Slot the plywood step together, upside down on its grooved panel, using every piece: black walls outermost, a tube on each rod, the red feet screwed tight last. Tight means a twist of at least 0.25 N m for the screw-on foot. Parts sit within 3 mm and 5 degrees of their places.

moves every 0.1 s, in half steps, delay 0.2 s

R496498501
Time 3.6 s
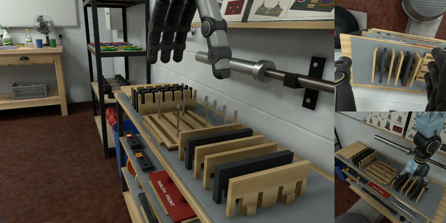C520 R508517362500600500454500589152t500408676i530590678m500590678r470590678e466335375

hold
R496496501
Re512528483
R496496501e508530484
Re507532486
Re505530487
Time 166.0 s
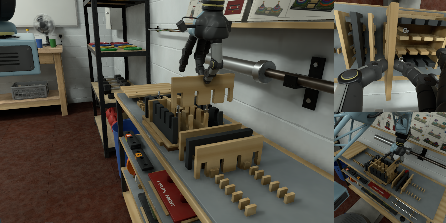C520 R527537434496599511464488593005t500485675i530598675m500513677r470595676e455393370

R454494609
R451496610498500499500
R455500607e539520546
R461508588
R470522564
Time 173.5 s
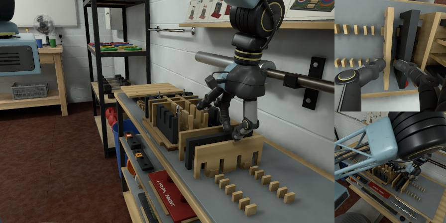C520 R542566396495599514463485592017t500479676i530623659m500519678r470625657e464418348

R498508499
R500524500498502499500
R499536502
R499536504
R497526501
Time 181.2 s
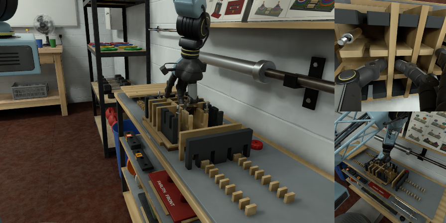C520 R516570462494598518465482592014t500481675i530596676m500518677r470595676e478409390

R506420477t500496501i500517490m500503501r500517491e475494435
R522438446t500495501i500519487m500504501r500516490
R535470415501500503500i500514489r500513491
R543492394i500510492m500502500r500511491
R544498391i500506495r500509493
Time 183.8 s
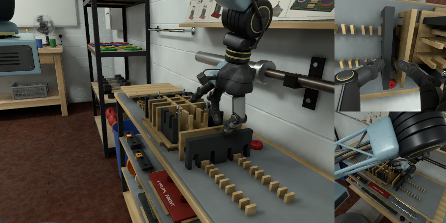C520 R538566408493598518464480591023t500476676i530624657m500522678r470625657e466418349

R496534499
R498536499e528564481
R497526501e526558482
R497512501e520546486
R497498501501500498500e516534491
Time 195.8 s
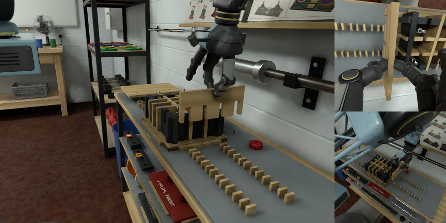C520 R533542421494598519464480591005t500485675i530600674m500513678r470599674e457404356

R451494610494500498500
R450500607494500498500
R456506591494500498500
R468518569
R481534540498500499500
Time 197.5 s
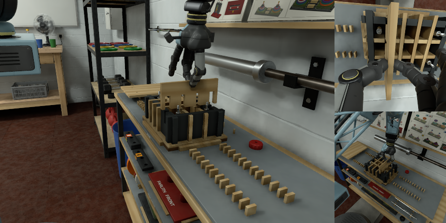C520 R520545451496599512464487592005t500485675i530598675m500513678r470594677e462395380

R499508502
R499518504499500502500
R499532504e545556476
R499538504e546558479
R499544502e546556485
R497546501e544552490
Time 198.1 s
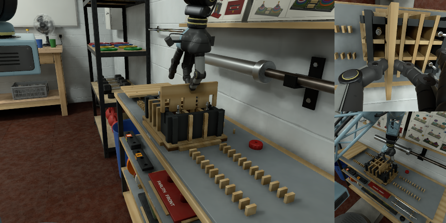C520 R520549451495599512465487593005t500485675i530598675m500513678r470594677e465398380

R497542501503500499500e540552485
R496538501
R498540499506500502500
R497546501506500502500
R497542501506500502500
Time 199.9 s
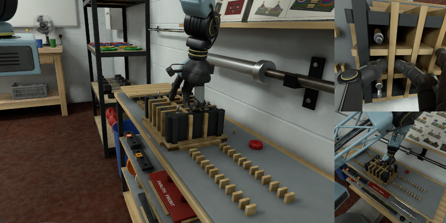C520 R520570451493598517465482592009t500484675i530597676m500516678r470594677e477411380

Rm500504499
Rt500495500m500502500
hold
Rt500495501
R498494499
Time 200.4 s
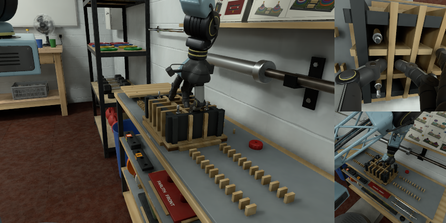C520 R520570452493598517465482592015t500481674i530597676m500520677r470594677e477411380

R499478497
R496456499t500496501
R496430501t500499500i500508496r500509496
R497416503t500501500i500517490r500517491e475490457
R497422501t500501501i500520487r500523486
R497442501i500515489m500501501r500519487
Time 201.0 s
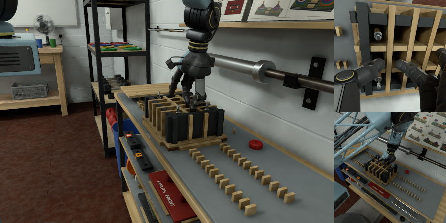C520 R520562451493598517465482592019t500477675i530598675m500519678r470596676e472407379

R499468502i500512491
R499488504i500508494r500507494
Ri500505496r500504496
Rr500503497
Rt500499500r500503497
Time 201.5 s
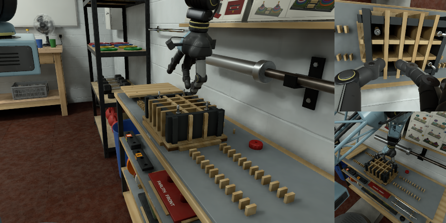C520 R520550451493598517465482592019t500478676i530623659m500521678r470621660e466401376

Rt500490504i500497502m500510503r500499500
Rt500467507i500487509m500528505r500493505
R497496501t500443504i500477515m500552504r500483512
Rt500443498i500480512m500550500r500477513
Rt500455493i500489505m500539495r500483508
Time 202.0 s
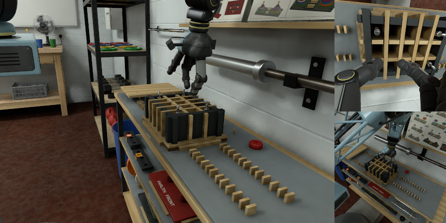C520 R520550451493598517465482592039t500469680i530615665m500531682r470615665e466401376

Rt500476493m500524494
hold
Rt500495498i500498500r500500499
R494498504503502499500t500499499i500495501m500500499r500498500
R489496519513512498500t500504499i500491501m500496499r500494500
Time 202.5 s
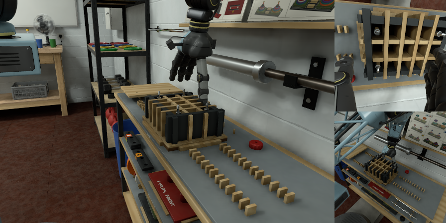C520 R520550451493598517465482592152t500410677i530594677m500588679r470591678e466401376

R478494537525524501500t500508499i500490500m500492499r500491500
R465492562535532502500t500510499i500490499m500491499r500490499
R455492583542534502500t500510500i500490500m500490500r500490500
R449490599542538502500t500509500i500490500m500490500r500490500
R445488605540540502500t500507500i500490500m500489500r500490500
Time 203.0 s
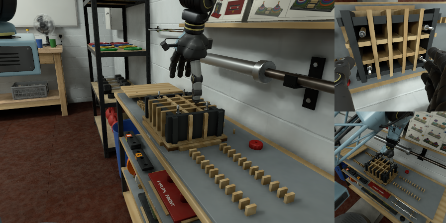C520 R516549458496595532478468592142t500416676i530581678m500581678r470581678e464402371

R443488609536540500500t500506500i500489500m500489500r500489500
R442490611532540501500t500506499i500489500m500489500r500489500
R447492600524536498500t500507499i500489500m500489500r500489500
R449494588518530498500t500508499i500489500m500488500r500488500
R451494582514528497500t500509500i500488500m500488500r500488500e523500572
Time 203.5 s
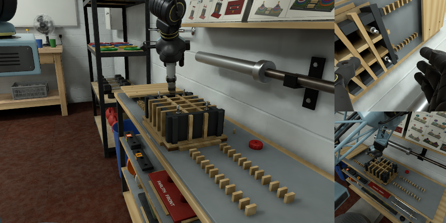C520 R504546484511580559509441580115t500427676i530565678m500565678r470565678e465399378

R450498578514528497500t500509500i500488500m500488500r500488500e525508573
R451500576514526497500t500510500i500488500m500489500r500489500
R448502577512526496500t500510500i500488500m500489500r500489500
R449504575511526498500t500511500i500488500m500488500r500488500
R447508574511526498500t500510500i500488500m500488500r500488500
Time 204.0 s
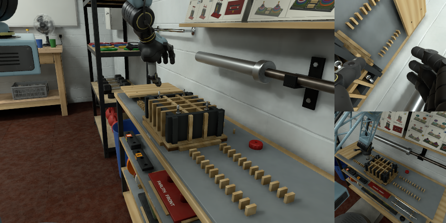C520 R494545504528572564527430566086t500438676i530548678m500548678r470548678e467394405

R445510574510526497500t500511500i500488500m500488500r500488500
R442512570508524496500t500511500i500488500m500488500r500488500e527542582
R438514571508524496500t500512500i500489500m500489500r500488500e527548582
R435518566506524496500t500512500i500495500m500495500r500495500e523554587
R432520565504524495500t500512500i500496500m500496500r500495500e514556595
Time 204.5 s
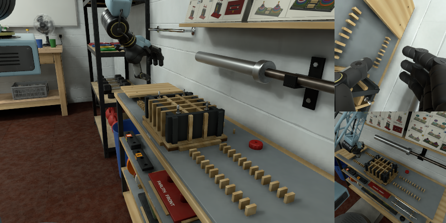C520 R482547522543565562539424553054t500453676i530530678m500530678r470531678e470399433

R428522563505522493500t500512500r500498500
R426526562503522492500t500512500i500498500m500498500
R427530561501522492500t500506498i500496499m500496499r500496499
R426532562499524491500t500501500i500499500m500499500r500499500
R424534562500524489500t500502500e476576606
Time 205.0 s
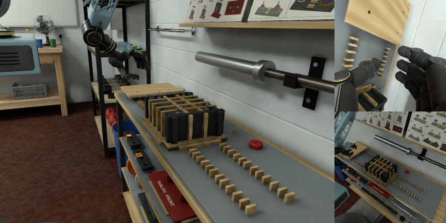C520 R466553537557561555545421541030t500470676i530523678m500523678r470523678e470413463

R419534564500522487500t500505499i500498499m500498499r500498499e470580604
R416538567500522487500t500515495i500492498m500493498r500493498e458584604
R414542571502522488500t500501500i500501500m500501500r500501500e445586603
R422556567506524489500t500498502e443600598
R436568564512524491500e446610589
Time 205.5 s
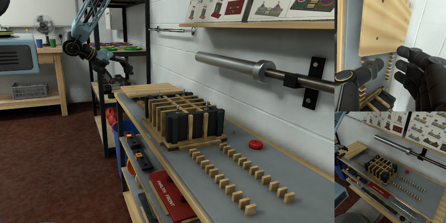C520 R446562553572555542545417532019t500477674i530520677m500520677r470519677e459433496

R463582550512518496500m500502501
R483588541510512497500
R496574535
R506552530503502499500
R512524515
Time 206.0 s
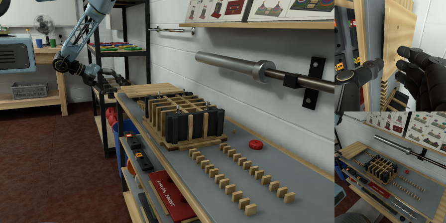C520 R433580567582548531544412519024t500475676i530522678m500523678r470522678e446459517

hold
R500498500
hold
R500498500
hold
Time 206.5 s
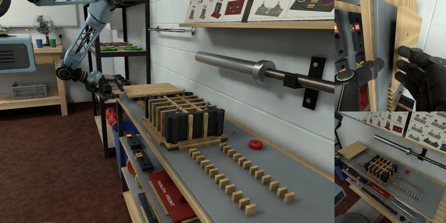C520 R434587571583547531544412517024t500475676i530522678m500523678r470522678e444465519

R500500500
R501500498
hold
hold
hold
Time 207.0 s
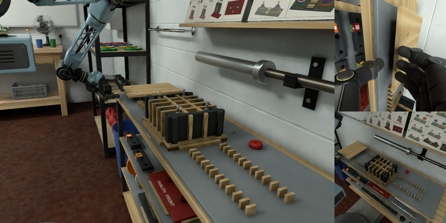C520 R434587571583547531544412517024t500475676i530522678m500523678r470522678e444465519

R513496505
R526496510e517498489
R538496514
R539496514
R537496516
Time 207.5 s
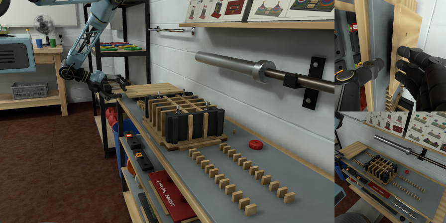C520 R438587572583547531544412517024t500475676i530522678m500523678r470522678e446465518

R534496512
R521496508
hold
hold
Rt500503500i500499500m500498500r500499500
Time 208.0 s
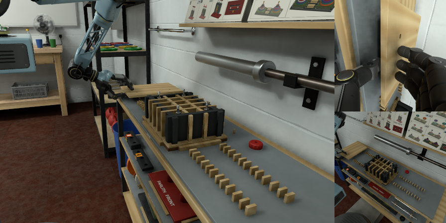C520 R446587575583547531544412517024t500475676i530522678m500523678r470522678e450463515

Rt500506500i500496500m500495500r500496500
Rm500495500
Rt500500499i500496500m500495500r500496500
Rt500499499i500496500m500495500r500496500
Ri500496500m500495500r500496500
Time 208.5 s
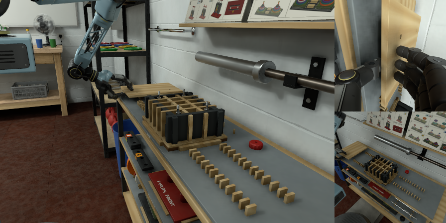C520 R446587575582547531544412517017t500478677i530519678m500518678r470519678e450463515

Ri500496500m500495499r500496500
Ri500496500m500500499r500496500
Ri500496500r500495500
Rt500506498i500498499m500497499r500498499
Rt500517494i500493497m500490497r500493497
Rt500527488i500487494m500485495r500487494
Rt500529486i500485493m500484494r500485493
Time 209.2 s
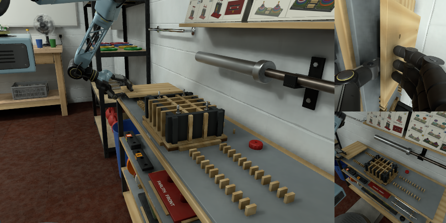C520 R446586575583547531544412517016t500476676i530514678m500515678r470514679e450463515

Rt500528486i500485493r500484493
Ri500485494m500484494
hold
Rt500527487
R498498499499500502500
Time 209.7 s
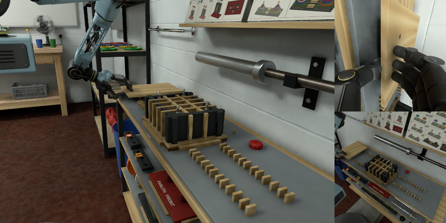C520 R446586575583546531543411517011t500479675i530513677m500513677r470513678e449463516

R498494499501500496500
R498488499504500489500
R498482499507500481500
R498476499509500476500
R498476499510500472500m500483493e448510532
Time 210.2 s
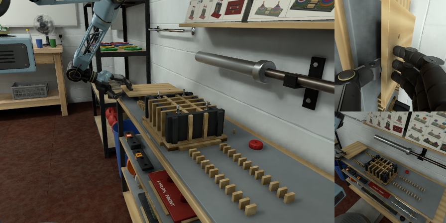C520 R446585575586540532537408515010t500480675i530513677m500513678r470513677e447464517

R499476502511500470500e428504540
R499476502512500468500t500523489i500485493m500483492e417502542
R499474502512500468500e415506539
R502474501513500471500t500521491i500484493m500482491r500484493e417510536
R502474501513502471500e416514533
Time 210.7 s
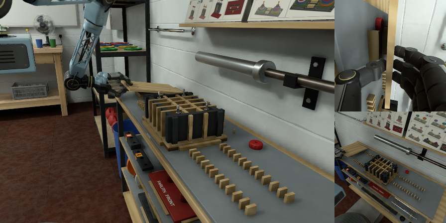C520 R447579576592514536513401506006t500484673i530513678m500513678r470513677e433466525

R501474503512502468500e419522530
R503476503512500468500e418526527
R504474501512500468500t500518493i500483492m500481491e416530525
R504468501512500466500e418528521
R500450500512502468500e417514517
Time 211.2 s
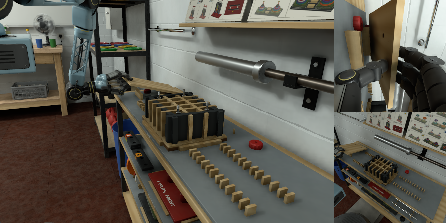C520 R448573576592487536487401496005t500485671i530514678m500513679r470513678e412470533

R496430499512502473500t500516495i500481491m500479489r500481491e410488512
R487406495509500482500e398450505
R480390491504502489500t500514497i500479490r500480490e382418495
R479386475502510494500e380410486
R483398458503522497500e386422480
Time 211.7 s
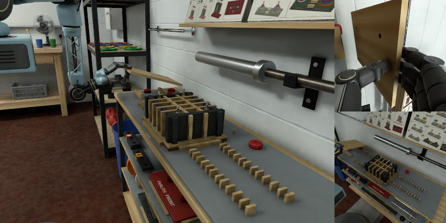C520 R447557576587466535468406488005t500487670i530516679m500515680r470515679e390467537

R493430442503532497500e404454482
R501462434501540496500t500513497m500477487r500479489e423488489
R506482430501544496500e436510494
R506488430501544496500e462516499
R507490428501544496500t500512498i500479489e485514501
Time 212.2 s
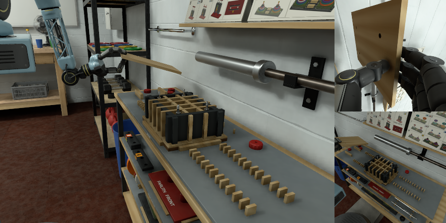C520 R446539564593466515466406496005t500487670i530515679m500515680r470515679e365450533

R510490427501544496500e489516502
R515490429501544496500e501516504
R517490430499542496500
R531494428499542496500t500511499m500476487
R541494428499542496500
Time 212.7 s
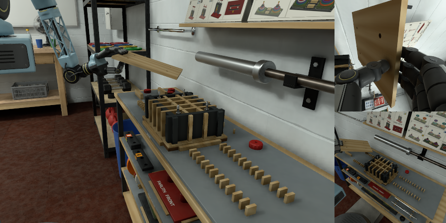C520 R448537545592466481467406508005t500487671i530515679m500515679r470515679e359450532

R549494429499544496500e536526511
R557494431499544496500e535528510
R565494434499542496500e555530512
R578496433499542497500t500510499i500478488m500475486r500478488
R589498430497542497500
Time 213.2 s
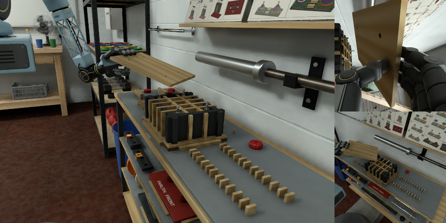C520 R459537527579466449472406519005t500486671i530515679m500515679r470515679e369452534

R592498434497540497500
R597498438497538497500
R600498436497538497500e606534494
R600498436497538497500e608542490
R594500441495536496500e605544485
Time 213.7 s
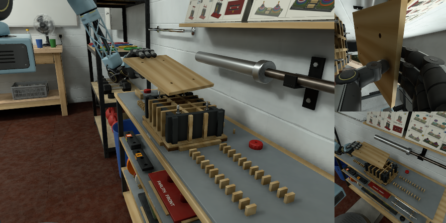C520 R482537510557466425481406528005t500486671i530515679m500515679r470515679e394456535

R577508452495530496500e591546484
R556520463497520497500e569546487
R528530481497510497500e541548494
R510534491496504499500e520544499
R501522498e504530501
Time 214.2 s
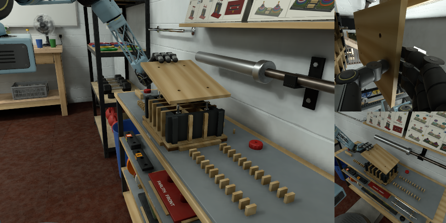C520 R502541498534466413488406532005t500486671i530515679m500515679r470515679e419466531

R499506497
hold
hold
R497496501494500498500
hold
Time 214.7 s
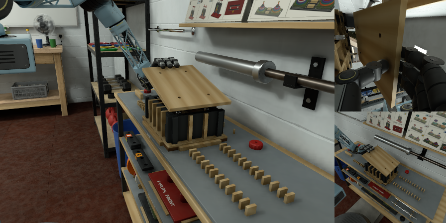C520 R502545497534466412488406532005t500486671i530515679m500514679r470515679e421471531

R498502499494500498500
R496510501
R495516502
R497514501t500512499i500479489m500475486r500479489
R498512499
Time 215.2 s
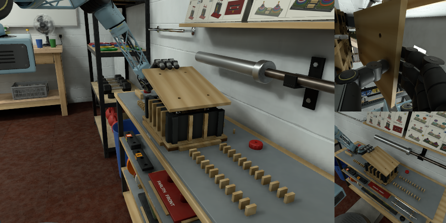C520 R502547498534465413488406533005t500486671i530515679m500514679r470515679e422473531

R499512497
R496510499
hold
R498498499
hold
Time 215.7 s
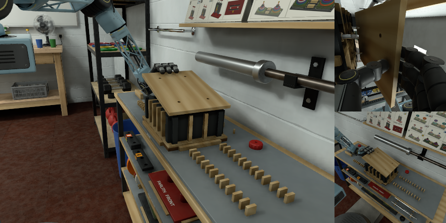C520 R502551498534465413488406533005t500486671i530515679m500514679r470515679e422477531

hold
R498488499
R498480499494500498500
hold
R498492499494502498500
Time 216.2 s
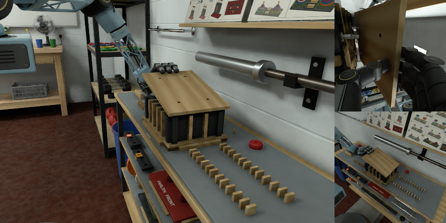C520 R502550498534465413488406533005t500486671i530515679m500515679r470515679e422477531

R498502499
R498508499
R498512499
R498512499
R499506497
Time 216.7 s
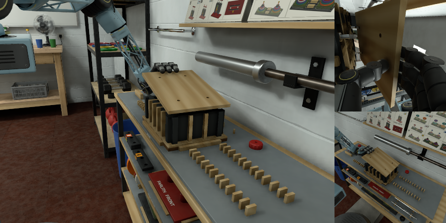C520 R502551498533464413488407534005t500486671i530515679m500514679r470515679e423477531

hold
hold
R498496499496500499500
hold
hold
R496494499
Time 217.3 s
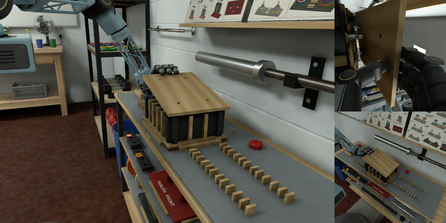C520 R502552498533465413489407534005t500486671i530515679m500514679r470515679e423479531

hold
hold
R497496497
hold
hold
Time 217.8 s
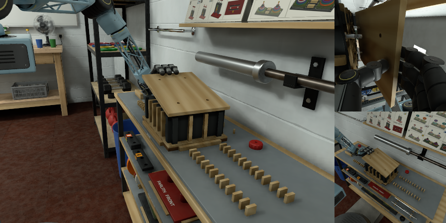C520 R502552498533465412489406534005t500486671i530515679m500514679r470515679e423478531

R497506501506500502500e496490499
R497518503517500506500e501476496
R497518503524500509500e505458493
R497514501526500510500e505448491
R497512501530500511500t500514496i500480489m500477487r500480489e509434486
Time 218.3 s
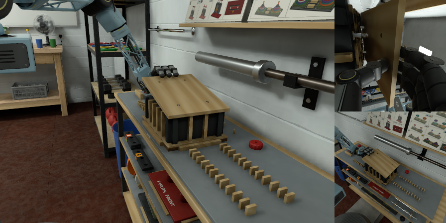C520 R501555499534474410492404525005t500485672i530514678m500514679r470514678e423476530

R498512499532500512500e510432484
R500506500521502508500t500518494e507454488
hold
hold
R499498497
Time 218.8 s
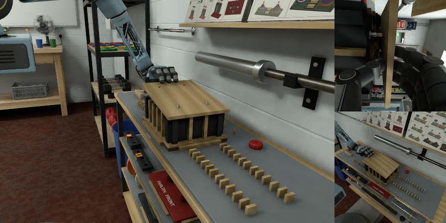C520 R501559499535498406500400502006t500481675i530511676m500510676r470510676e426462528

R499496497500500500500
R498496499504500501500
R498492499509500503500
R498496499515500505500
R497502501519500507500t500521491i500484492e506450483
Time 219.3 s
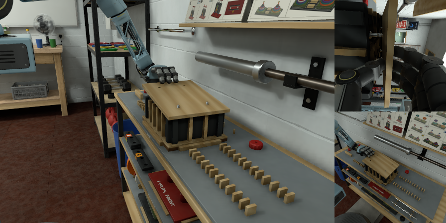C520 R501559499535501406501400500006t500480675i530510676m500509676r470509676e426461527

R497506501523500508500e506450483
R497508501523500508500
R497504501515500505500
hold
R497498501t500524490i500487493r500487494
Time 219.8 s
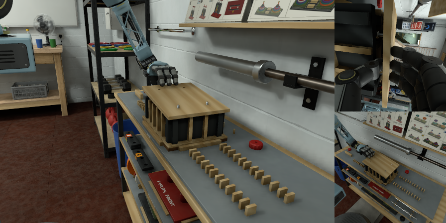C520 R501561499535520408508402482006t500478676i530508675m500507675r470507674e428450524

hold
R497498501504500499500t500519493i500490495m500487493r500491495
R496492505509500503500t500506498i500497499m500496498r500497499
R495488507515500505500t500499500i500501500m500501500r500501500
R496492511519500507500
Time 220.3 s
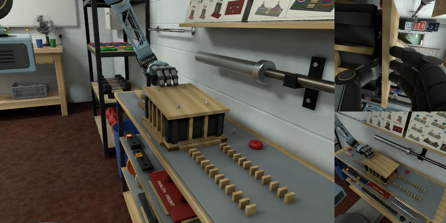C520 R501561499535522409508402479006t500478676i530507674m500507675r470507674e429448523

R493502512519500507500t500501499i500501500m500501500r500501500e504466484
R495510509519500507500t500501499i500502500m500501500r500501500e505472485
R497514503519500507500t500500499i500503500m500503500r500503500e510474484
R500516500517502506500t500500499e514480486
R497516501511502504500e512492491
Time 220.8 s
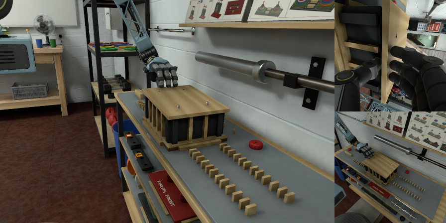C520 R501563501533538413514407465012t500473677i530509675m500508675r470508675e430440519

R491510518506500502500e503502499
R483500536t500503498e492506505
R478490547e486504508
R478478547t500500499i500507502m500507502r500507502e485498507
R482450543t500495501i500513503m500513503r500513503e480474497
